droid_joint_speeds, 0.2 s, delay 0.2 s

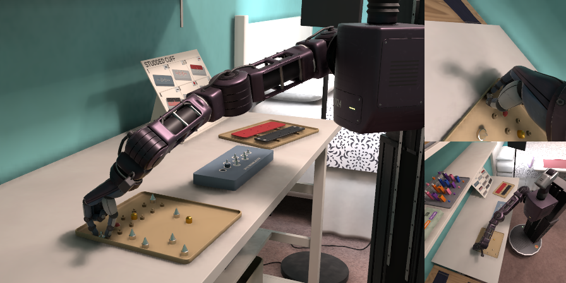R joints 76 -10 -100 29 51 -66 84, 662 23 19, 0 0 -100, 87 -50 0, 6, tips 13 26 104, 13 52 106, 5 37 63, -8 34 56, -18 33 50. Torso joints 632. Base. Camera 695 994 475, -25 -93 -27, -97 26 0

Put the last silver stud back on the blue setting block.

[0.00, 0.00, 0.00, 0.00, 0.00, 0.00, 0.00, 1.00, 0.000, 0.014, 0.000, -0.002, -0.016, -0.004, 0.000, 0.000, 0.000, 0.000, 0.000, 0.000, 0.000, 0.000, 0.000, 0.000, 0.000, 0.000, 0.00]
